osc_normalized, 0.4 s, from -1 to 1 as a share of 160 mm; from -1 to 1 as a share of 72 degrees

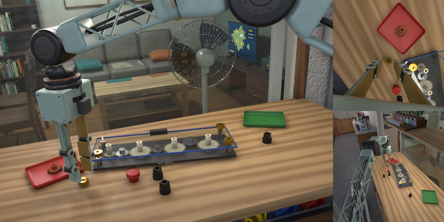R 563 884 54, 0 0 -100, 81 -59 0, 44. Base. Camera -226 816 495, 91 -22 -36, -26 -96 -7

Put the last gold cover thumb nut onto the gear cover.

[-0.002, -0.001, -0.020, 0.000, 0.000, 0.000, 0.50, 0.000, 0.000, 0.000]
